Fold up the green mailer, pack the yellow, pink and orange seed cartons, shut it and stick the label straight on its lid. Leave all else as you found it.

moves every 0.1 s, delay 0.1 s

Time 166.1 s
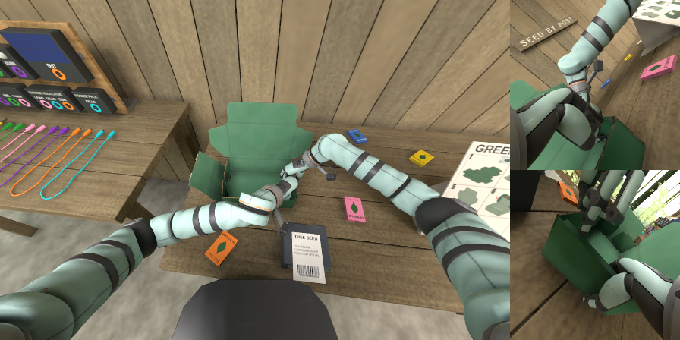C553 R533636336500600501400500504010t513528604i518550605m504551606e600587280 L530620317531589533440545434000t518463568i514457605m505463562e431607276 E500544

Rt500503501i500501500
Rt500503501
hold
Rt501514494i499488496m500494498
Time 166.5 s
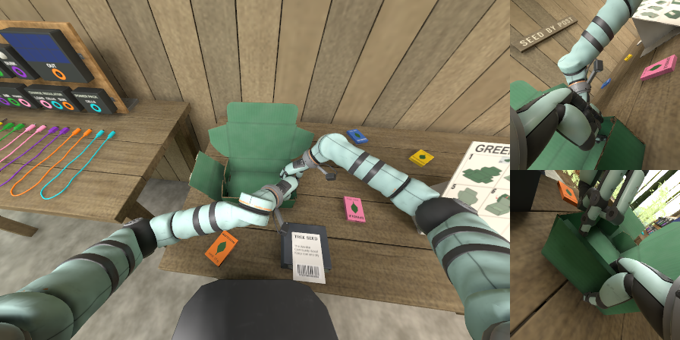C553 R534636336500600501400500504009t513531605i518551606m504552605e600587280 L530620317531589533440545434000t518463568i514457605m505463562e431607276 E500544

R500501500t503527485i499479490m500489495
R500502500500500499500t506536475i498472485m501486493
R500503500
R500503501499500498500t506536477
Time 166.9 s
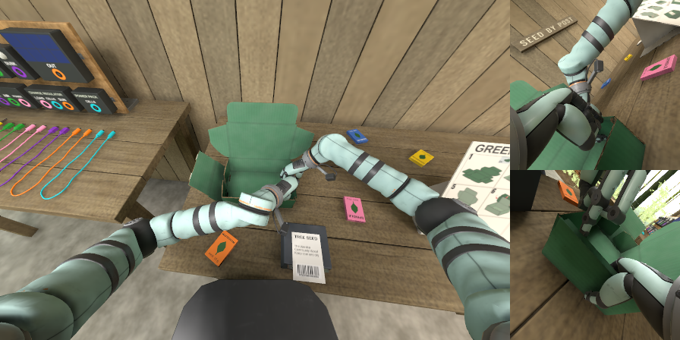C553 R533636336501600501400501504003t513533604i516548605m503549604e600587280 L530620317531589533440545434000t518463568i514457605m505463562e431607277 E500544

R500504500
R501506500500500499500
R501506500500500499500
hold
